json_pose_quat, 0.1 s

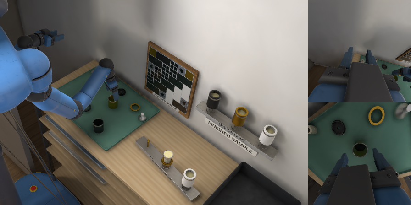R 596 -68 111, 14 -4 -99, -28 -96 0, 78. L 518 273 360, 94 12 -32, 12 -99 0, 42. Base. Camera -368 -1125 1573, 54 42 -73, 68 -73 8
{"right": {"position": [0.596, -0.068, 0.111], "rotation": [0.009, 0.987, -0.139, 0.074], "gripper": 0.078}, "left": {"position": [0.518, 0.273, 0.360], "rotation": [0.035, -0.809, -0.050, -0.584], "gripper": 0.042}, "base": [0.000, 0.000, 0.000]}

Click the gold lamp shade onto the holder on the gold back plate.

{"right": {"position": [0.595, -0.069, 0.105]}}
